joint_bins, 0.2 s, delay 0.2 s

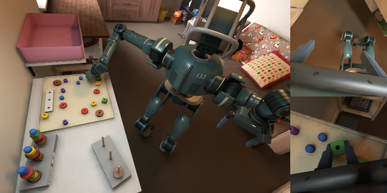R joints 96 97 -118 117 43 -91 -60, 294 -584 44, -3 -64 -76, -100 4 1, 27. L joints 144 69 -106 121 -55 110 -124, 300 292 320, 0 0 -100, 0 -100 0, 110. Torso joints 298. Base. Camera 753 79 778, -60 -27 -76, -57 80 17

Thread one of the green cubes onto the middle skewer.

127 114 134 141 132 119 132 0 128 128 128 128 128 128 128 255 128 128 128 128
